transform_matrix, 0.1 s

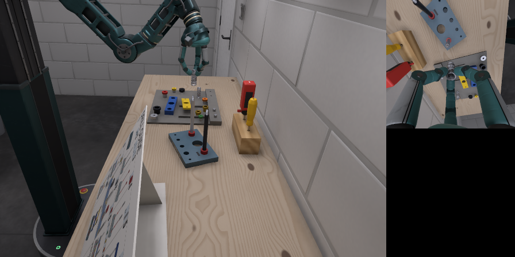R 554 -113 261, 0 1 -100, -68 73 0, 16, tips 0 -15 152, 14 8 152, -14 8 152. Base. Camera 499 -1008 547, 6 86 -51, 100 -4 4
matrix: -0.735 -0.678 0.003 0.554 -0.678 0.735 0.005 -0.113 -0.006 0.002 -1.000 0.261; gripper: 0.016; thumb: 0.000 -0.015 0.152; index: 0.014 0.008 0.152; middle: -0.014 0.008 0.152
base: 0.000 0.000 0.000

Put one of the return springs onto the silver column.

matrix: -0.802 -0.598 0.003 0.551 -0.598 0.802 0.005 -0.149 -0.006 0.002 -1.000 0.274; gripper: 0.001; thumb: 0.000 -0.007 0.149; index: 0.004 0.003 0.147; middle: -0.004 0.003 0.147
